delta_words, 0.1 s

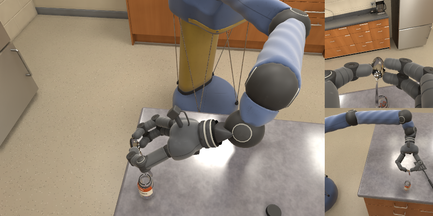R -82 513 324, -89 44 14, 25 21 94, 19, tips 0 -23 158, 15 18 159, -15 18 160. Camera 758, -2 76 65, 100 2 0

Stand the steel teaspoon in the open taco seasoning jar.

R left 8 down 4 near 5 tipaway 7 ccw 3 tipleft 4 close 3t500502499i500499500m500498499
